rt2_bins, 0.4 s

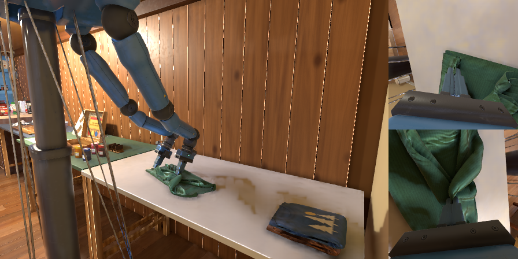R 444 -30 42, -42 3 -90, -90 8 43, 4. L 419 166 32, -55 5 -83, 83 -7 -55, 5. Base. Camera -226 -932 482, 64 74 -17, 76 -65 0

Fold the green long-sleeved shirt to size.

0 128 128 128 128 127 128 204 128 128 128 128 128 128 247 128 128 128
